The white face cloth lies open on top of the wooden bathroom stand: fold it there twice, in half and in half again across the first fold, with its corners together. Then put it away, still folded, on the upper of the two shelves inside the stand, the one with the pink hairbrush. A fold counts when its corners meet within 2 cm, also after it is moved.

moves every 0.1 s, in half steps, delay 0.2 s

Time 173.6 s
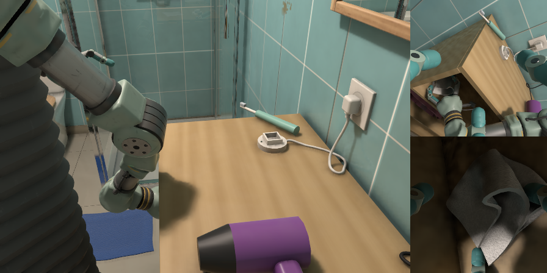C531 R486668432576555535457583465091t500445647i546526647m455526647e467575387 L430582465594533507533405502090t500553647i546474647m455473647e307581471

Rt500494499i509505499m491506499
Rm494504500
R499498498t500497500
Rm496502500
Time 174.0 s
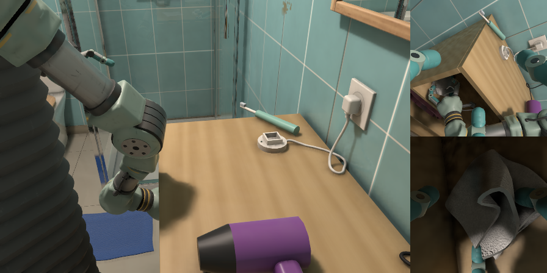C531 R487669431576554535458583464094t500444646i547527647m453527647e466575386 L430582465594533507533405502090t500553647i546474647m455473647e307581471

hold
Rm496503499
Rt500497500i502501500m494505499
R497494499506498499500m493505499
R497490497514496498500i502501500m493506500
R494486496524494496500t500498500i503502500m492506500
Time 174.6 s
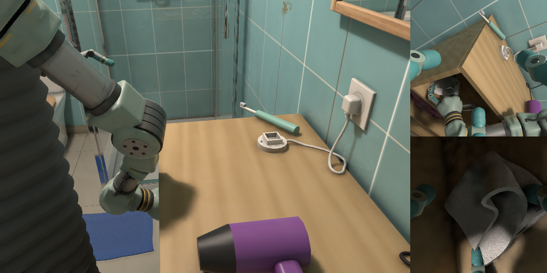C531 R487668431576554536458583465101t500440646i551529646m450528646e466575386 L430582465594533507533405502090t500553647i546474647m455473647e307581471

R493486494527492493500t500499500i501501500m495505500
R493486490530490494500
R494488487528490494500t500502500i499499500m503498500e491516460
R496490486525490498500m504497500
